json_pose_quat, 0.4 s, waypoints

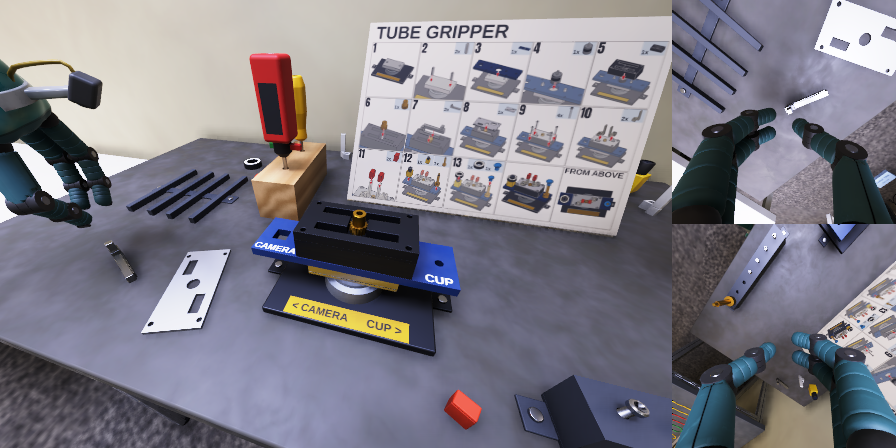R 334 -331 275, 0 0 -100, 87 50 0, 17, tips 0 -18 145, 12 16 147, -12 16 146. L 421 298 85, 12 4 -99, -93 -35 -13, 17, tips 0 18 146, 12 -17 147, -12 -17 146. Base. Head 0 38. Camera 195 0 232, 79 0 -61, 0 -100 0
{"right": {"position": [0.334, -0.331, 0.275], "rotation": [0.000, 0.501, 0.866, -0.002], "gripper": 0.017, "thumb": [0.000, -0.018, 0.145], "index": [0.012, 0.016, 0.147], "middle": [-0.012, 0.016, 0.146]}, "left": {"position": [0.421, 0.298, 0.085], "rotation": [0.050, -0.821, 0.568, -0.038], "gripper": 0.017, "thumb": [0.000, 0.018, 0.146], "index": [0.012, -0.017, 0.147], "middle": [-0.012, -0.017, 0.146]}, "base": [0.000, 0.000, 0.000], "head": [-0.002, 0.659]}

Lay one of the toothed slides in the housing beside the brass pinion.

{"right": {"rotation": [0.002, 0.501, 0.865, -0.004], "gripper": 0.018, "thumb": [0.000, -0.018, 0.146], "index": [0.012, 0.017, 0.147], "middle": [-0.012, 0.017, 0.147]}, "left": {"position": [0.421, 0.297, 0.028], "gripper": 0.018, "thumb": [0.000, 0.018, 0.145], "index": [0.012, -0.017, 0.146]}}
